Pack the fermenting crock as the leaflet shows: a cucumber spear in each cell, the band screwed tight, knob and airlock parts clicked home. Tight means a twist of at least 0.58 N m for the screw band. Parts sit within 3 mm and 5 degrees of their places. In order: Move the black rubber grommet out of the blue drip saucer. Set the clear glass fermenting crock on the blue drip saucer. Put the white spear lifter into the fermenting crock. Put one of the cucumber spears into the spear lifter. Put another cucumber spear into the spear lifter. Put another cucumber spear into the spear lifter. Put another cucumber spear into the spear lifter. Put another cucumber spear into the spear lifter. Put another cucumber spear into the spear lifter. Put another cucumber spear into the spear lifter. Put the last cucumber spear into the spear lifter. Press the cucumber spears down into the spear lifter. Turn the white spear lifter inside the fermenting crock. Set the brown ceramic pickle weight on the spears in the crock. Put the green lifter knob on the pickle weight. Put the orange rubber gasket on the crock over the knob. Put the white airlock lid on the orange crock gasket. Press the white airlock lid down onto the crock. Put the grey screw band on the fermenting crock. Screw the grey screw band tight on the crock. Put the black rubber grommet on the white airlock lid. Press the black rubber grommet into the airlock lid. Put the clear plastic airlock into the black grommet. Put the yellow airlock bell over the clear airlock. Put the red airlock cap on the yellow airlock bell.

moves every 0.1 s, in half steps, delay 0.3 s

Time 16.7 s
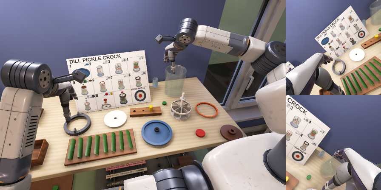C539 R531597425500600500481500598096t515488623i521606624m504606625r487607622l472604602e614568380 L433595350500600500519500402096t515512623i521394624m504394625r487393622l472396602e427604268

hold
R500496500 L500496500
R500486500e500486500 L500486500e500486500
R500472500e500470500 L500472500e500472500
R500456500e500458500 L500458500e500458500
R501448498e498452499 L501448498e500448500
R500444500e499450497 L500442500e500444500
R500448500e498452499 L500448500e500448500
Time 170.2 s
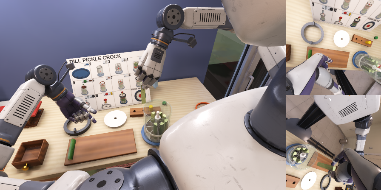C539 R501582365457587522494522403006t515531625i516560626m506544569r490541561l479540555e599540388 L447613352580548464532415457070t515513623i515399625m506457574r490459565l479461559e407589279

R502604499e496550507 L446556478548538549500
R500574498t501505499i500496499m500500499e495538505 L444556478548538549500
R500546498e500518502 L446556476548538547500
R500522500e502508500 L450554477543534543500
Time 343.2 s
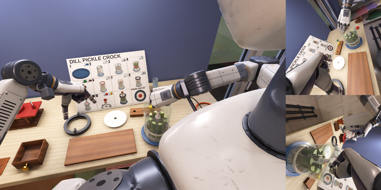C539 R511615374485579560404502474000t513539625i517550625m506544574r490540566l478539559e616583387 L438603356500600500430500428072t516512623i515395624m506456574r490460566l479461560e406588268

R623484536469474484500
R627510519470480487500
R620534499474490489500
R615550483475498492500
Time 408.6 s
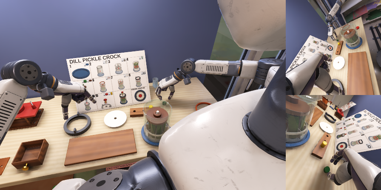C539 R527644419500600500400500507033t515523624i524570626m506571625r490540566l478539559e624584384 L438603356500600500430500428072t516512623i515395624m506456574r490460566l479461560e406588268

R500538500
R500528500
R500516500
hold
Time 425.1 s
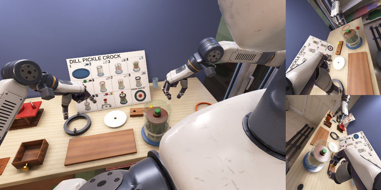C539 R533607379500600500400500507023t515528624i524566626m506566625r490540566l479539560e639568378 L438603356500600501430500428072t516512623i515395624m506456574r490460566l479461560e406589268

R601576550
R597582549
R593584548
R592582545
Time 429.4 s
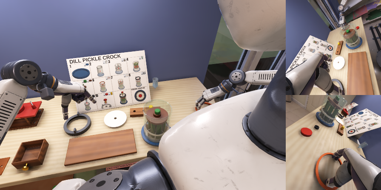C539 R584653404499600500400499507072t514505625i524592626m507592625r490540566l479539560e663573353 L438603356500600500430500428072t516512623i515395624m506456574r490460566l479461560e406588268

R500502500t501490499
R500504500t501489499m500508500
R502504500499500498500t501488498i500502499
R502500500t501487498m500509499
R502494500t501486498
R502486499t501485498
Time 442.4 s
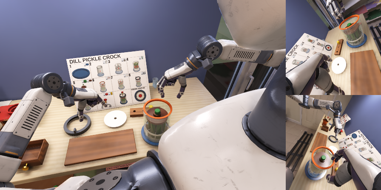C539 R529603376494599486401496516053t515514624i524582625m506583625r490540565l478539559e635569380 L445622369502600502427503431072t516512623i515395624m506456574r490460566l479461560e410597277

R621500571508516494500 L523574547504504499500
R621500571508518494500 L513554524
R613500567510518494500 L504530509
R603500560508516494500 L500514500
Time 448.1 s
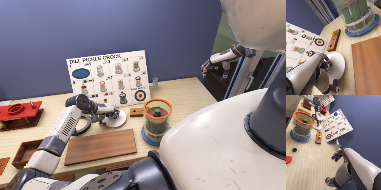C539 R581603407500600500409500541062t514508624i523585626m506585625r490540566l478539560e666565347 L453655384504600504425506434032t515485608i515421610m506456574r490460566l478461559e422614289

L494446507500522498500t501499499
L494446509502534500500t501497498
L494464509500540500500i500501500
L494490507500528498500
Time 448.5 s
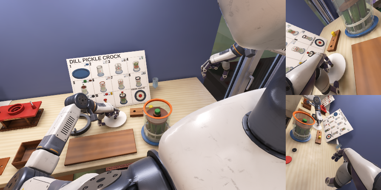C539 R581603407500600500409500541062t514508624i523585626m506585625r490540566l478539560e666565348 L453651385505600503422506438036t515489611i515420610m506456574r490460566l478461559e421611291

L497510503500514498500
L498514500
hold
hold
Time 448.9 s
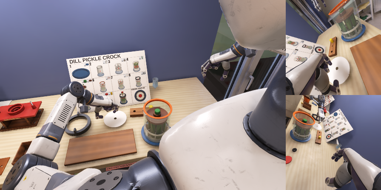C539 R581603407500600500409500541062t514508624i523585626m506585625r490540566l478539560e666565347 L452646386506600503411507456033t516486609i515420610m506456574r490460566l478461559e423609297

hold
hold
L502510500500500502500
L502520499
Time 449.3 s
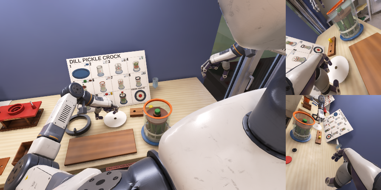C539 R581603407500600500409500541062t514508624i523585626m506585625r490540566l478539560e666565347 L452647386506600503410507457033t515486609i515421610m506456574r490460566l478461559e423609297

L503532497498500501500
L501540496
L500538498
L500530500
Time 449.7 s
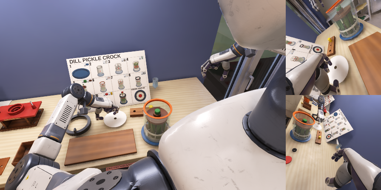C539 R581603407500600500409500541062t514508624i523585626m506585625r490540566l478539560e666565347 L452649386506600503410506457033t515486609i515421610m506456574r490460566l478461559e423610297

L500516500
hold
hold
hold
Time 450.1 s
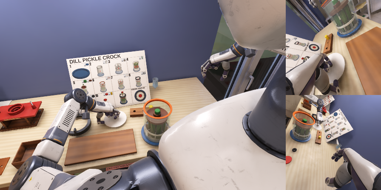C539 R581603407500600500409500541062t514508624i523585626m506585625r490540566l478539560e666565347 L452656385505600502410506457033t515486609i515421610m506456574r490460566l478461559e425612296

Li500499500
L500502500
L500504500
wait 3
L500502500t501495498i501505498
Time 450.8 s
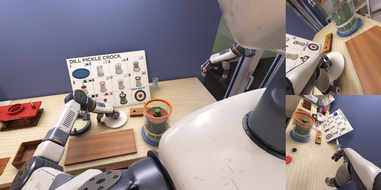C539 R581603407500600500409500541062t514508624i523585626m506585625r490540566l478539560e666565347 L452657385505600502410506457033t515486609i515420610m506456574r490460566l478461559e425613296

hold
L500504500t500498499i500501500
Lt499498500i500502500m500500499r500500499
Lt499497500i500504500m500500497r500500497l501500497
L500504502t500497500
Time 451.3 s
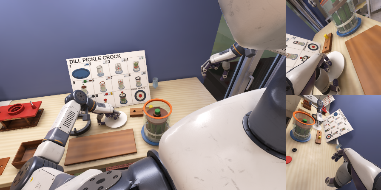C539 R581603407500600500409500541062t514508624i523585626m506585625r490540566l478539560e666565347 L452657385505600502410506457031t516484607i516421608m506456574r490460566l478461559e425613296

Lm500500497r500500497
Lt500496499m500500497r500500497l501500497
L500504500
Lm500500497r500500497
Lt500496500m500500497l500499498
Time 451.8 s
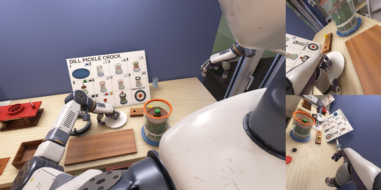C539 R581603407500600500409500541062t514508624i523585626m506585625r490540566l478539560e666565347 L452657385506600502410506457031t516484608i516422608m506456571r490460563l479461556e425613297

hold
L500504500500500502500m500500497r500499498
hold
Lm500499499l500499499
L500500500500500500500
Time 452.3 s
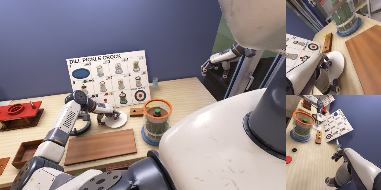C539 R581603407500600500409500541062t514508624i523585626m506585625r490540566l478539560e666565347 L452657385505600502410506456030t516484608i516422608m506456566r490460559l479460553e425613296

L500498500r499498499
L500494500
L500488500
L500480500
L500476500
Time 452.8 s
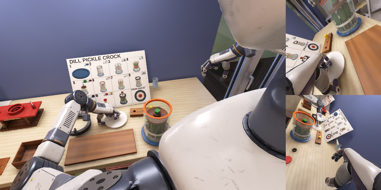C539 R581603407500600500409500541062t514508624i523585626m506585625r490540566l478539560e666565347 L452657385505600502410506456031t516484608i516422609m506455565r490458557l479459552e425613296

L500478500
L500486500
hold
hold
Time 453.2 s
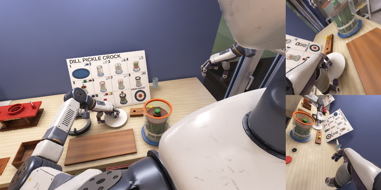C539 R581603407500600500409500541062t514508624i523585626m506585625r490540566l478539560e666565347 L452653385505600503410506456030t516484608i516422609m506455565r490458557l479459552e424612296

hold
L500490500
L500476500
L500452502498500500500
L500432502
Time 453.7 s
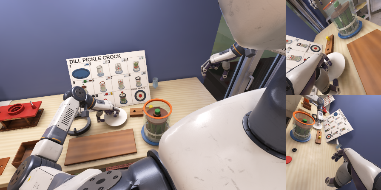C539 R581603407500600500409500541062t514508624i523585626m506585625r490540566l478539560e666565347 L452652385505600502410506456030t516484608i516422609m506455565r490458557l479459552e424611296

L500410500497500497500
L500394500497500497500
L500384500497500497500
L504382499495500497500
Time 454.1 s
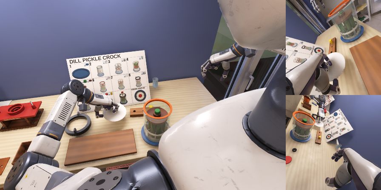C539 R581603407500600500409500541062t514508624i523585626m506585625r490540566l478539560e666565347 L452639385506600501410506456030t516484608i516422609m506455565r490458557l479459552e422607298

L518386492495500497500
L536398486495500497500e493460521
L562422472495502497500e495474511
L584448461495502497500
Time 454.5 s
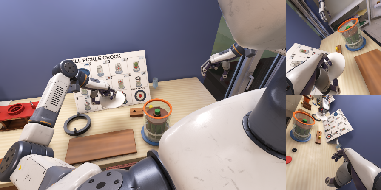C539 R581603407500600500409500541062t514508624i523585626m506585625r490540566l478539560e666565347 L453619385508600499410506456030t516484608i516422609m506455565r490458557l479459552e420600302

L600474454495500497500
L606490454495500495500
L608500452
L607502452497500495500
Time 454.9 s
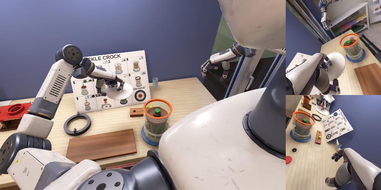C539 R581603407500600500409500541062t514508624i523585626m506585625r490540566l478539560e666565347 L466605379509599496410507457030t516484608i516422609m506455565r490458557l479459552e419595305

L607500452497500497500
L604500453495500497500
L591502458
L572506466497500495500
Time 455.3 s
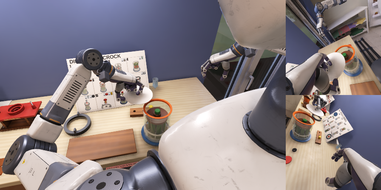C539 R581603407500600500409500541062t514508624i523585626m506585625r490540566l478539560e666565347 L487604370512599493410508456030t516484608i516422609m506455565r490458557l479459552e422599305

L542512479
L516518492
L502516499
hold
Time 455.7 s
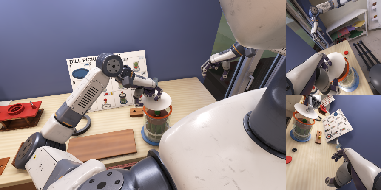C539 R581603407500600500409500541062t514508624i523585626m506585625r490540566l478539560e666565347 L504605362513599491411508456030t516484608i516422609m506455565r490458557l479459552e426602309

hold
hold
L500506502500500502500
L500514502499500506500
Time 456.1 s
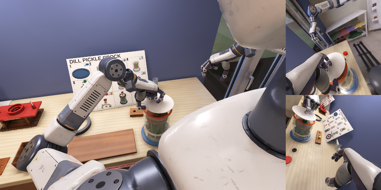C539 R581603407500600500409500541062t514508624i523585626m506585625r490540566l478539560e666565347 L505608362514599491411509456030t516484608i516422609m506455565r490458557l479459552e426604308

L500520500498500508500
L500520500499500506500
L500514500
hold
hold
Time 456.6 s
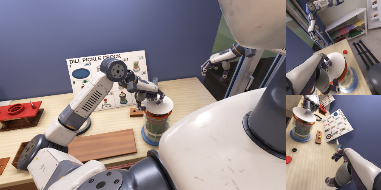C539 R581603407500600500409500541062t514508624i523585626m506585625r490540566l478539560e666565347 L505610362511599490410506456030t516484608i516422609m506455565r490458557l479459552e427604309

hold
L500500500500500502500
hold
hold
L500502498
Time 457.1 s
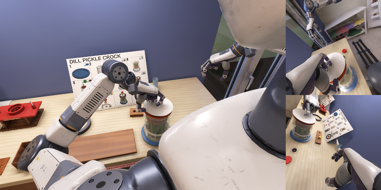C539 R581603407500600500409500541062t514508624i523585626m506585625r490540566l478539560e666565347 L505612362510599490410504456030t516484608i516422609m506455565r490458557l479459552e427604309

L500506498
L500508500
L500508500
L500508500
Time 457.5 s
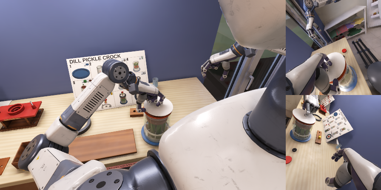C539 R581603407500600500409500541062t514508624i523585626m506585625r490540566l478539560e666565347 L505612362509599490410504456030t516484608i516422609m506455565r490458557l479459552e427604309

hold
hold
hold
Lt500498500
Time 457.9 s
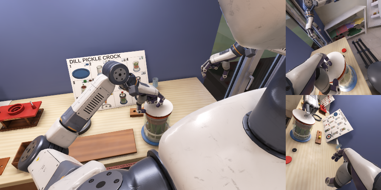C539 R581603407500600500409500541062t514508624i523585626m506585625r490540566l478539560e666565347 L505613362509599490410504456030t516484608i516422609m506455565r490458557l479459552e427605308

Lt500499500i500501500
Lt500501502i500499502
Lt499503504i499497505
hold
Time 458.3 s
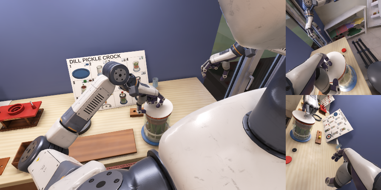C539 R581603407500600500409500541062t514508624i523585626m506585625r490540566l478539560e666565347 L505614362509599489410504456030t516483608i516423609m506455565r490458557l479459552e427605308

L500502500
L500504500498500500500t500501501
hold
hold
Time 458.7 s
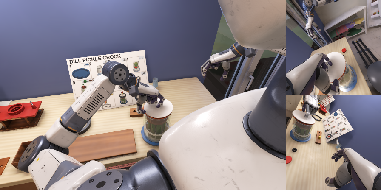C539 R581603407500600500409500541062t514508624i523585626m506585625r490540566l478539560e666565347 L505613362509599490410504456033t515485611i515421613m506455565r490458557l479459552e427605308

L502500500499502504500i500498501
L502498500496502509500
L504492501492502515500
L506488501491502520500i501498500
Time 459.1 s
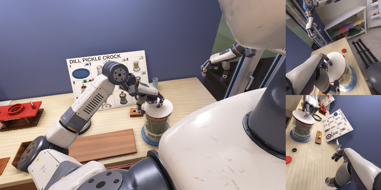C539 R581603407500600500409500541062t514508624i523585626m506585625r490540566l478539560e666565347 L505613362510599489410504456034t515486612i515421613m506455565r490458557l479459552e427605308

L508488500491502518500
L506492499495502513500
L504498499497502505500
L504504499i500497500
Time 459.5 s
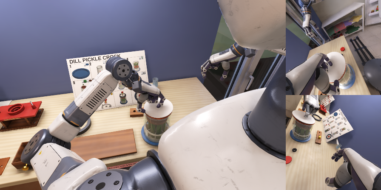C539 R581603407500600500409500541062t514508624i523585626m506585625r490540566l478539560e666565347 L505612362501599485410495457034t515486612i515420614m506455565r490458557l479459552e428601313

L502506499
L502506499
Li500496501
L500504500
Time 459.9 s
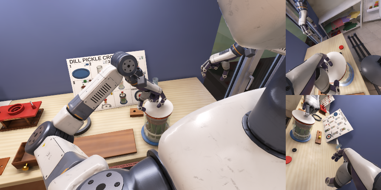C539 R581603407500600500409500541062t514508624i523585626m506585625r490540566l478539560e666565347 L505611362495598482410488458034t515486612i515421613m506455565r490458557l479459552e430599316

L498504501
L497504503
L495504503i500496501
hold
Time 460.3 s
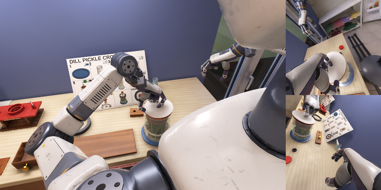C539 R581603407500600500409500541062t514508624i523585626m506585625r490540566l478539560e666565347 L505611362496598483410489458034t515486612i515421613m506455565r490458557l479459552e430599316

hold
Li499497501
L500496502
L502490500i499498501
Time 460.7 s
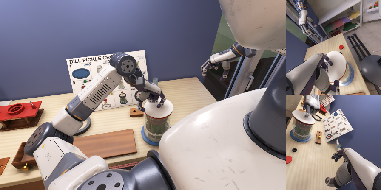C539 R581603407500600500409500541062t514508624i523585626m506585625r490540566l478539560e666565347 L505611362496598483410489458035t515486612i516419613m506455565r490458557l479459552e430599316

L502490500
Li499500500
hold
hold
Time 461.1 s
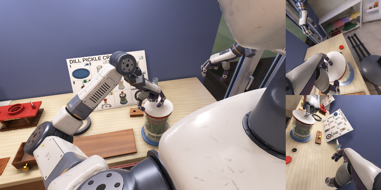C539 R581603407500600500409500541062t514508624i523585626m506585625r490540566l478539560e666565347 L505610362496598482410488458035t515486612i515418614m506455565r490458557l479459552e430599316

L500494502i500501500m500501502r500500502l500500502
L500490500t500501500i501501499m500501505l500501502
L503492497t500502500i501500499m500501507r500503504l500502505
L503500495m500500506r500502504l500501503
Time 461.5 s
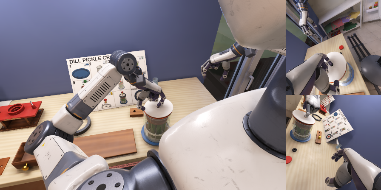C539 R581603407500600500409500541062t514508624i523585626m506585625r490540566l478539560e666565347 L505610362495598482410488458035t515486612i514418614m506455565r490458557l479459552e430598316

L503506497i500499500m500500504r500501503l500500503
L500510498r500500502l501500502
L500510500m500500502r500500502
Lm500500501r500500502l501500502
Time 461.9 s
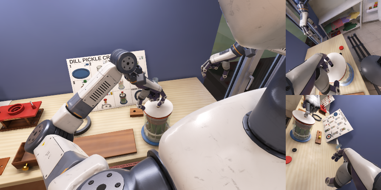C539 R581603407500600500409500541062t514508624i523585626m506585625r490540566l478539560e666565347 L505609361495598482410488458036t515488612i515418613m506456573r490460562l478461557e430598317

Lr500500502
L498502501r500500502l500500501
L495502503
L493502502
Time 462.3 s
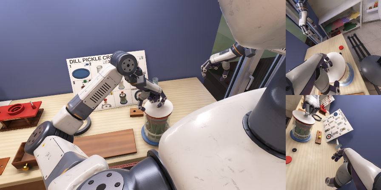C539 R581603407500600500409500541062t514508624i523585626m506585625r490540566l478539560e666565347 L505610361496598482410488458036t515488612i515418613m506457574r490460565l479461559e430598316

L493500502
hold
L498500501
L500498500
L500492500
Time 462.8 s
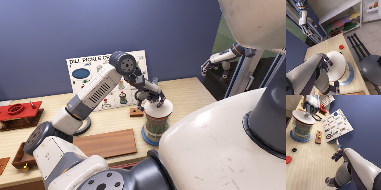C539 R581603407500600500409500541062t514508624i523585626m506585625r490540566l478539560e666565347 L504611362496598482410488458036t515488612i515418613m506457574r490460566l478461559e429598316

L502486499
hold
hold
L500498500
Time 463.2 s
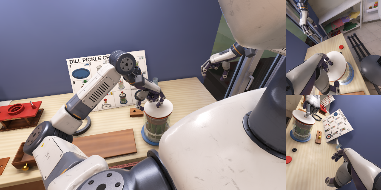C539 R581603407500600500409500541062t514508624i523585626m506585625r490540566l478539560e666565347 L504609362495598482410488458036t515488612i515418613m506457574r490460566l478461559e429598316

hold
hold
L502496500
L504496499
L505504497
